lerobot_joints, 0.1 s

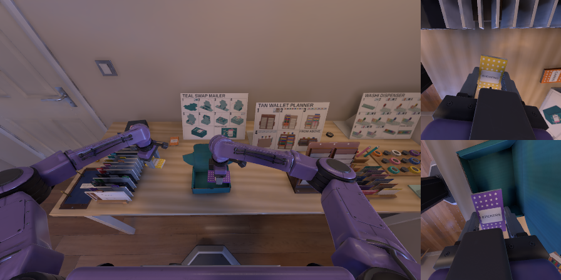R joints 72 28 96 103 -70 -111 22, 444 -40 120, 0 0 -100, 100 -3 0, 57. L joints 83 53 81 89 -68 -90 142, 541 295 89, 0 0 -100, 98 -19 0, 51. Torso joints 799. Base. Head 0 48. Camera 129 0 714, 67 0 -74, 0 -100 0
{"right_j1.pos": 71.6, "right_j2.pos": 27.6, "right_j3.pos": 95.7, "right_j4.pos": 102.9, "right_j5.pos": -70.3, "right_j6.pos": -110.8, "right_j7.pos": 22.4, "right_grip.pos": 61, "left_j1.pos": 82.7, "left_j2.pos": 53.5, "left_j3.pos": 81.1, "left_j4.pos": 88.9, "left_j5.pos": -67.6, "left_j6.pos": -89.8, "left_j7.pos": 142.1, "left_grip.pos": 54, "t1.pos": 799.3, "forward.pos": 0.0, "left.pos": 0.0, "turn_left.pos": 0.0, "pan.pos": 0.0, "tilt.pos": 47.9}

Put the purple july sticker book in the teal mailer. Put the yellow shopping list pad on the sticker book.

{"right_j1.pos": 67.3, "right_j2.pos": 19.4, "right_j3.pos": 95.5, "right_j4.pos": 91.6, "right_j5.pos": -77.4, "right_j6.pos": -106.7, "right_j7.pos": 13.7, "right_grip.pos": 54, "left_j1.pos": 82.8, "left_j2.pos": 53.5, "left_j3.pos": 81.1, "left_j4.pos": 89.0, "left_j5.pos": -67.6, "left_j6.pos": -89.9, "left_j7.pos": 142.2, "left_grip.pos": 49, "t1.pos": 799.3, "forward.pos": 0.0, "left.pos": 0.0, "turn_left.pos": 0.0, "pan.pos": -0.1, "tilt.pos": 47.8}
